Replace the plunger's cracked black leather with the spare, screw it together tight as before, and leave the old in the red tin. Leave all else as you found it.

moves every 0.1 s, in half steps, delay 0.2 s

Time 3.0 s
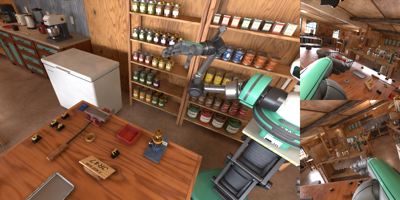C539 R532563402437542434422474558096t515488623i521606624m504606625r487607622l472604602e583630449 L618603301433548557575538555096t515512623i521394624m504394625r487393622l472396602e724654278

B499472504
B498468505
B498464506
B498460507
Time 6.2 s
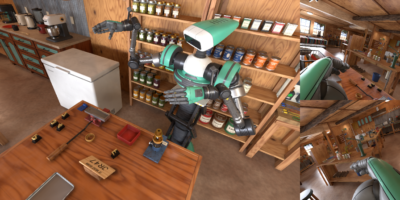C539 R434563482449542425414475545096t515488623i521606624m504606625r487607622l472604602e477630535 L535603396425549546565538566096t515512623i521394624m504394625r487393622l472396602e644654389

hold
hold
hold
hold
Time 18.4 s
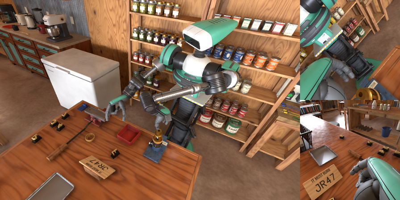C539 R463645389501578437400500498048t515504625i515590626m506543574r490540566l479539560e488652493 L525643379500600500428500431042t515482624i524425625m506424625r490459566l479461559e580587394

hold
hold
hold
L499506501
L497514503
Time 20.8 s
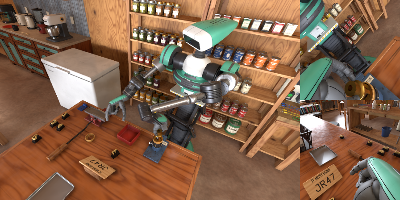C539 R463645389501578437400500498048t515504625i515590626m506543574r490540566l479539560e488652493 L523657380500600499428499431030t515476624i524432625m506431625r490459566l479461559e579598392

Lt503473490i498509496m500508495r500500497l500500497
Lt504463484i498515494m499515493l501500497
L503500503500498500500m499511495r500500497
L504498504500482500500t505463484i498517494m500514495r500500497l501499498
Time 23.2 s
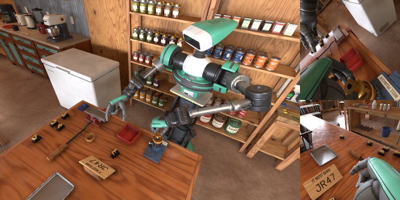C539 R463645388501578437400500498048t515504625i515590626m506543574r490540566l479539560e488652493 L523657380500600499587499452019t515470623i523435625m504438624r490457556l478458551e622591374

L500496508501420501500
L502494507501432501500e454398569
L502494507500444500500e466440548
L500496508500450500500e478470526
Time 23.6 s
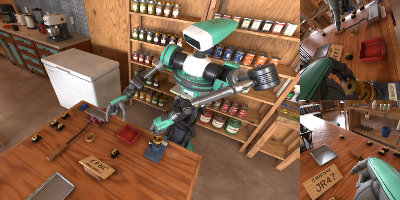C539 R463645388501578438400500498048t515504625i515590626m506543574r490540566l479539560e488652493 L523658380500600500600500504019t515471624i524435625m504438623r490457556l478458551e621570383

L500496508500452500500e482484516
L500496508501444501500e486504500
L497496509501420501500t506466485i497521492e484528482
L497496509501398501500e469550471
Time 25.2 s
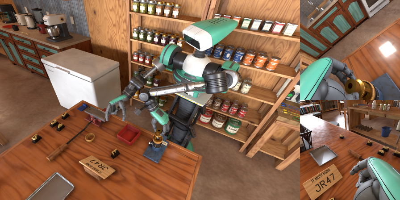C539 R463645389501578437400500498048t515504625i515590626m506543574r490540566l479539560e488652493 L523657380500600500411500547019t516470624i524435625m504439623r490457556l478458551e581586394

L503498503501498501500t503467486m501512495
Lt503468487i496520492m501511495
Lt502470488i496519493
Lt501485496i498509498m500505498
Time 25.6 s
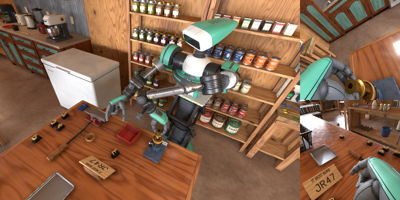C539 R463645389501578437400500498048t515504625i515590626m506543574r490540566l479539560e488652493 L523657380500600500402500521019t516471624i524435625m504439623r490457556l478458551e578589395

Lt501500500i501500500m499500500
Lt500501500i501499500m500499500
L501500501t500501499i501498500m500498500
Lt499501499i500498500m500497500
Lt500502499i500496500m500496500
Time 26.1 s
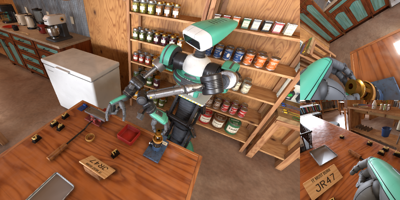C539 R463645389501578437400500498048t515504625i515590626m506543574r490540566l479539560e488652493 L523657380500600500402500521022t517473624i524434625m504438623r490457556l478458551e578589395

Lt499509500i500492500m501490501r500502503l501502502
Lt499507500i500494500r500501503l501503503
Lt499504501i499497500m501494501r500502507l500502505
Lm501497501r500500504
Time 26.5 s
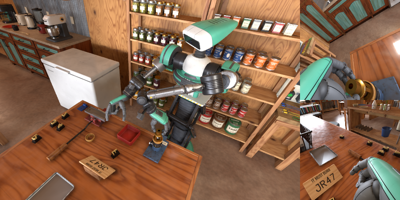C539 R463645389501578437400500498048t515504625i515590626m506543574r490540566l479539560e488652493 L523657380500600500402500522031t516477623i524429625m504433624r490458557l478459552e578589395

L500498500500532500500r500500504l501500502
L500498500499576499500r500500502l501500502
L500496500497608500500r500500502
L500496500499616501500r500500502l500500502e555446480
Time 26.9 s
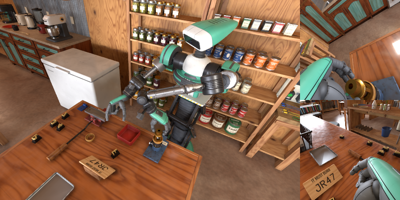C539 R463645389501578437400500498048t515504625i515590626m506543574r490540566l479539560e488652493 L523657380500600500404500528040t515481624i524426625m506426625r490459563l478461556e579588395

L500496500500616500500e568466465
L500498500499616499500r500501501l500500501
L500498500499616499500r500501501
L500498500500616500500
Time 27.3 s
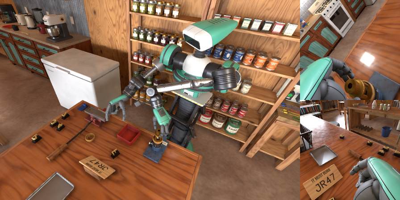C539 R463645389501578437400500497048t515504625i515590626m506543574r490540566l479539560e488652493 L523657380500600500451500587040t515481624i523426625m506426625r490459565l478461559e589579390

L501496499500616500500e599494464
L501498499500616500500
L501498499499614501500e597514473
L503502500500612500500
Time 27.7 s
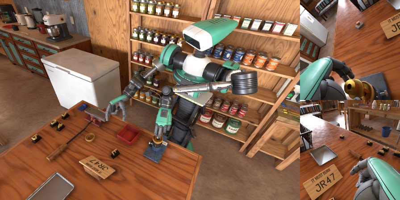C539 R463645389501578437400500498048t515504625i515590626m506543574r490540566l479539560e488652494 L523657380500600500520500598040t515481624i523426625m506426625r490460566l478461559e607577382

L503500497500602500500
L501500496500590500500e548526487
L500500494501580501500
L498500496501578501500e521550484
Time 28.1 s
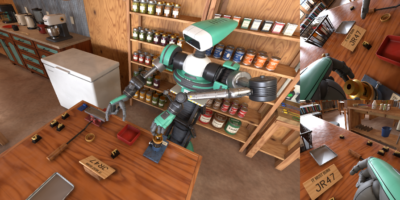C539 R463645389501578437400500498048t515504625i515590626m506543574r490540566l479539560e488652493 L523656381501600500588499547040t515481624i523426625m506426625r490460566l478461559e624581377

L500502497501578501500e512580478
L501502499500580500500e501598479
L503504497499590499500e475602485
L501504499499604499500
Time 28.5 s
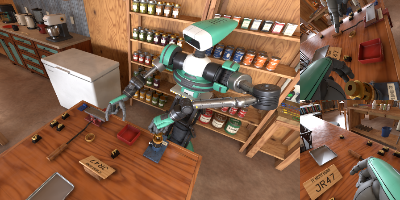C539 R463645389501578437400500498048t515504625i515590626m506543574r490540566l479539560e488652493 L523656380500600500600500493040t515481624i523426625m506426625r490460566l478461559e629591374

L499504501500614500500
L497498503500618500500
L499500504500618500500e388512524
L500500503499618499500
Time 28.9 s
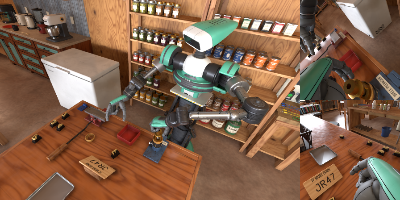C539 R463645389501578438400500498048t515504625i515590626m506543574r490540566l479539560e488652493 L523657380500600500572500431040t515481624i523426625m506426625r490460566l478461559e621607372

L500498503499618499500e378484548
L500502503497618497500
L499498501496608499500
L499498501496596499500e417474554
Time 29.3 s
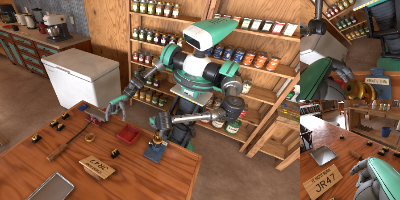C539 R463645389501578437400500498048t515504625i515590626m506543574r490540566l479539560e488652493 L523656380499600501509501400040t515481624i523426625m506426625r490460566l478461559e598609379

L500496500496584499500e437448550
L501494496496556499500
hold
hold
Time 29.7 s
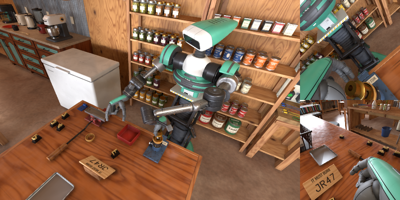C539 R463645389501578438400500498048t515504625i515590626m506543574r490540566l479539560e488652493 L523657381499600501436501423040t515481624i523426625m506426625r490460566l478461559e581603389

L500500497497500500500
hold
hold
Lt500495500i500505500m500505500
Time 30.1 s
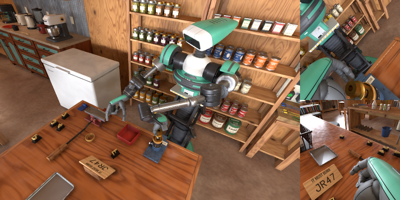C539 R463645389501578437400500498048t515504625i515590626m506543574r490540566l479539560e488652494 L523656380500600500428500431040t515481624i523426625m506426625r490460566l478461559e579601391

Lt500489500i500510500m500510500
Lt500488500i500512500m500512500
Lt500494500i500506500m500505500
Lt501492498i500500499m500500499r500500499
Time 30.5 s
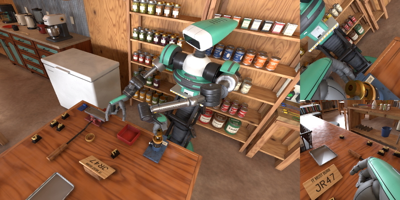C539 R463645389501578437400500498048t515504625i515590626m506543574r490540566l479539560e488652494 L523656380500600500428500431031t515477625i524431625m506431625r490460566l478461559e579601391

Lt502479492i499506497m500505496r500500497l501499498
Lt504466485i498513494m500512493
Lt505465484i498515494m499513493r500500497l501499497
L504498501500480500500t505464484i497518494m499515494r500500497
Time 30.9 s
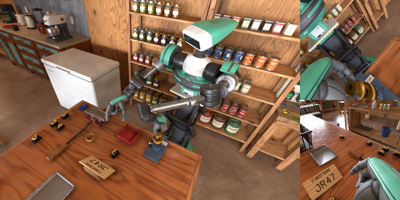C539 R463645389501578437400500498048t515504625i515590626m506543574r490540566l479539560e488652494 L523656380500600500428500431022t515473624i524435625m506436624r490460565l478461559e579601391

L504498501500438500500r500500497l500500498e537492472
L504498501501400501500r500500497l500500498
L504498501501384501500t506464484l500500498
Re500498500 L503498500501380501500r500499497l500499498e611484440
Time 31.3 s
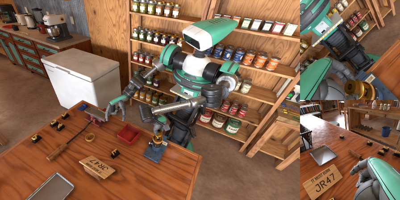C539 R463645389501578437400500498048t515504625i515590626m506543574r490540566l479539560e488652493 L522657380500600499441499419020t514471624i523436625m505437624r490460561l479460555e582601389

L503498500501380501500
L503498500501380501500m500515493r500499498l500499498e619472461
L503498500503382503500
L503496500503382503500e607456488
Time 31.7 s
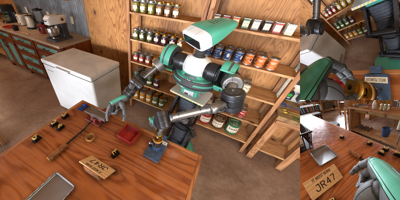C539 R463645388501578437400500498048t515504625i515590626m506543574r490540566l479539560e488652493 L523657380500600499507499400020t513471624i523436625m505437624r490459558l478459553e602598378

L503496500500384503500r500499499l500499499
L501496501500390503500e554418518
L500494503500400503500
L497494506501410501500i498519493r499499499e481374559
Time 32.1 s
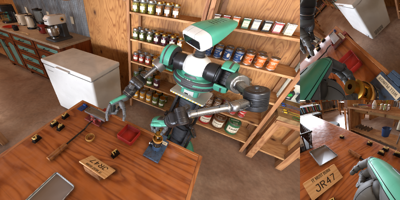C539 R463645389501578437400500498048t515504625i515590626m506543574r490540566l479539560e488652493 L523657380501600499583499445020t514471624i523436625m505437624r490459557l478459551e622590375

L499494504501424501500
L499494504501438501500e460408564
L499494504500446500500e474452539
L499494504500450500500e482474525
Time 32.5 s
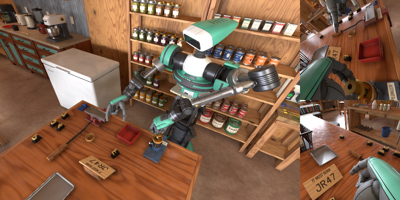C539 R463645388501578438400500498048t515504625i515590626m506543574r490540566l479539560e488652493 L523657380501600500600499505020t513471624i523436625m506437624r490457556l478458551e620568384

L499494504499452501500e482482519
L500494506500436500500e485498505
L497494506500414500500e480522487
L497496506500396503500e467546474
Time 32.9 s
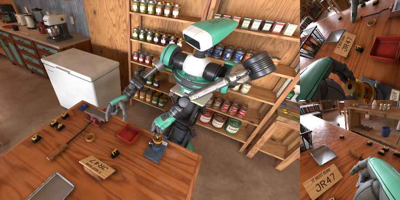C539 R463645388501578438400500498048t515504625i515590626m506543574r490540566l479539560e488652493 L523657379501600500592499539020t513471624i523436625m506437624r489457556l478458551e616561390

L499494504500386503500e447554478
L497494503501382501500t508465485
L496496504500382500500
L496496504500382500500e413546514
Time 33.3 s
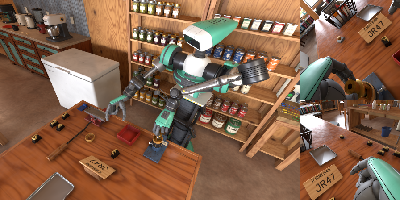C539 R463645388501578438400500498048t515504625i515590626m506543574r490540566l479539560e488652493 L523657380500600500557500582020t513471624i523436625m506437624r489457556l478458551e610568387

L497496503500382500500e421566505
L499496501503380500500
L500498503503380500500
L500498503500382500500e436542530
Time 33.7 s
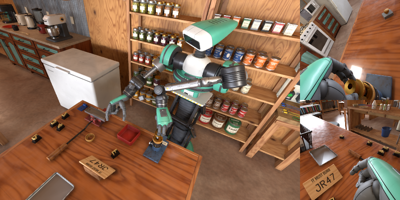C539 R463645389501578437400500498048t515504625i515590626m506543574r490540566l479539560e488652493 L523657380500600500479500598020t514471624i523436625m506437624r489457556l478458551e593577389

L500498503500382500500
L500498503500406500500
L501498501501450501500
hold
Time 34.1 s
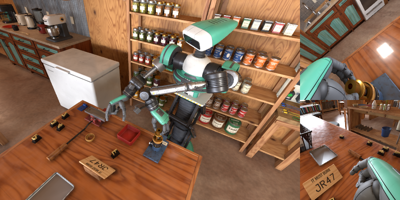C539 R463645389501578437400500498048t515504625i515590626m506543574r490540566l479539560e488652493 L523656380500600499409500542020t515471624i523435625m506437624r489457556l478458551e581587394

L501498501500500500500
hold
hold
Lt504473490i498515495m500512495
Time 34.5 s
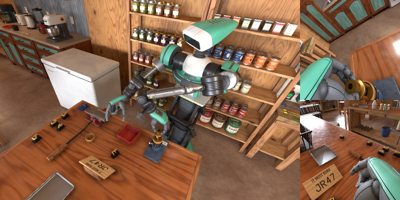C539 R463645389501578437400500498048t515504625i515590626m506543574r490540566l479539560e488652493 L523656380500600500402500521020t516471624i523436625m506437624r489457556l478458551e578590395

Lt501490498i499505499m500504499
Lt500501500i500499500m500499500
Lt500501500i500499500
Lt500501500i500498500m500498500
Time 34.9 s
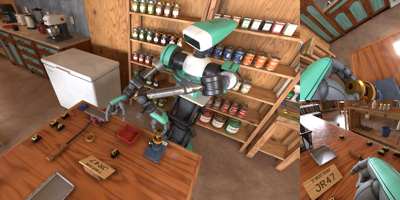C539 R463645389501578437400500498048t515504625i515590626m506543574r490540566l479539560e488652493 L523656380500600500402500522021t516472624i524435625m506437624r489457556l478458551e578590395

Lt500501500i500498500m500498500
Lt500505499i500494500m500494500r500501501l500501501
Lt500508500i500492500m500491501r500501502l501502504
Lt500506500i500495500r500502506l500501503
Lr500501504l501502505
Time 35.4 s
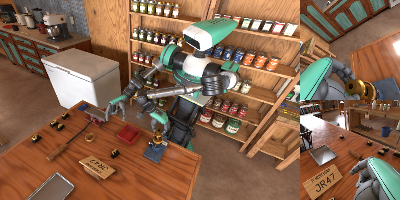C539 R463645389501578437400500498048t515504625i515590626m506543574r490540566l479539560e488652493 L523656380500600500402500522028t516475624i524431625m506433624r490458556l478458551e578590395

L500500500500508500500l500500503
L500500500500544500500r500500502l500500503e516472498
L500498500500586500500l501500502
L500496500500612500500r500500502l501500502
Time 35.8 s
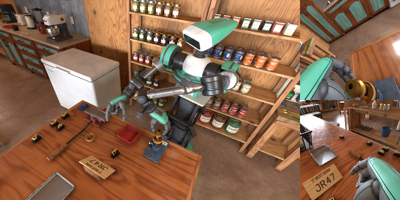C539 R463645389501578437400500498048t515504625i515590626m506543574r490540566l479539560e488652493 L523656380500600500403500523040t515481624i524426625m506426625r490459561l478460556e579590394

L501498501500618500500t499499500r500500502e559452475
L501498501500616500500r500500502l500500501e571472462
L500498500499616499500r500500502
L500498500499616501500r500500502
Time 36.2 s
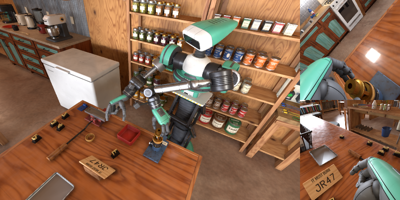C539 R463645389501578437400500498048t515504625i515590626m506543574r490540566l479539560e488652493 L523656380500600500440500580040t515481624i524426625m506426625r490459564l478460558e587581391

L500500500499616501500l501501501
L503498500500616500500e601498466
L503500500499616499500
L501498499499614501500e595516474
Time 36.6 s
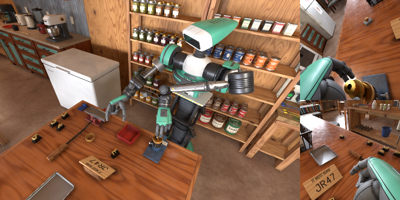C539 R463645389501578437400500498048t515504625i515590626m506543574r490540566l479539560e488652493 L523656380500600500516500599040t515480624i524426625m506426625r490460566l478460559e604578383

L501500499500610500500
L501500496500600500500
L501502496501588501500
L498500496501580501500
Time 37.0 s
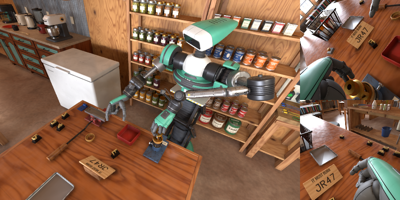C539 R463645389501578437400500498048t515504625i515590626m506543574r490540566l479539560e488652493 L523656380501600500582500557040t515480624i524426625m506426625r490460566l479461560e623581378

L498500496501578501500e516562482
L500500497500578500500e505586480
Re500502500 L501504499500584500500e491598483
L501504499500596500500e463592490
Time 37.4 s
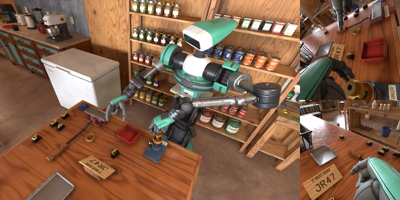C539 R463645389501578437400500498048t515504625i515590626m506543574r490540566l479539560e488652494 L523656380500600500600500508040t515480624i524426625m506426625r490460566l479461560e629589374

L501504499500610500500
L500500500500616500500
L497500503500618500500
L499500504499618499500e383504528
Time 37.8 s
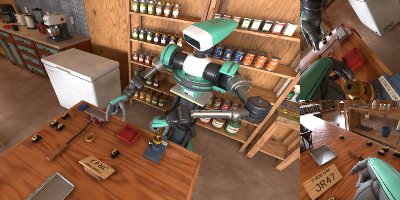C539 R463645389501578437400500498048t515504625i515590626m506543574r490540566l479539560e488652493 L523656380500600500580500440040t515480624i524426625m506426625r490460566l479461560e623607372

L499500504499618499500e380488541
L500498503497618500500
L500498500496616499500
L500498500496604499500e407480558
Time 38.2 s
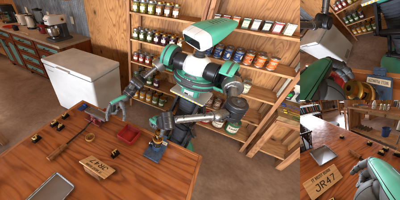C539 R463645389501578437400500498048t515504625i515590626m506543574r490540566l479539560e488652493 L523656380500600501521501402040t515480624i524426625m506426625r490460566l479461560e601609377

L499498501496592499500e427454555
L500496500496574499500e446446546
L501496496496542499500
hold
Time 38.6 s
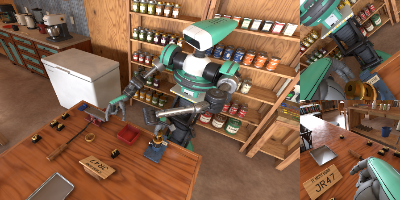C539 R463645389501578437400500498048t515504625i515590626m506543574r490540566l479539560e488652493 L523656381499600502442501419040t515480624i524426625m506426625r490460566l479461560e583605388

hold
hold
Lt500499500i500502500m500502500
Lt500493500i500507500m500507500
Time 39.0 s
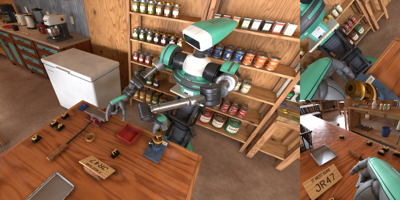C539 R463645389501578437400500498048t515504625i515590626m506543574r490540566l479539560e488652493 L523656380500600501428500431040t515480624i524426625m506426625r490460566l479461560e579601391

Lt500488500i500512500m500512500
Lt500489500i500512500m501512500
Lt500498499i500500499m500500499
Lt501488496i499502498m500502497r500500498l500500498
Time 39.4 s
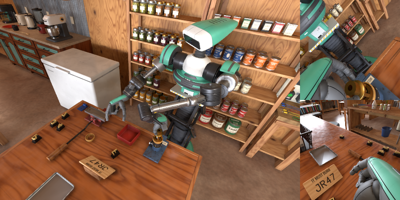C539 R463645389501578437400500498048t515504625i515590626m506543574r490540566l479539560e488652493 L523656380500600500428500430028t515476625i524433626m506433626r490460566l479461560e579601391

L501500501t503473490i498509496m499509494r500500497
Lt504463484i498515494m499514493l501500497
L502498504500498500500t504465485r500500497
L502498504500464500500t504464484i498517494m500516493r500500497l501499497
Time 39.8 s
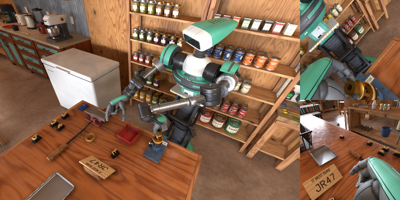C539 R463645389501578437400500498048t515504625i515590626m506543574r490540566l479539560e488652493 L523656380500600500428500430023t515474624i524436625m506436624r490460565l479461559e579601391

L502498504500420500500t504465485r500500497e547494462
L503498503501392501500r500500497l500500498
L501498501501382501500r500499497l500500498
Re500498500 L501498501501380501500e614482442
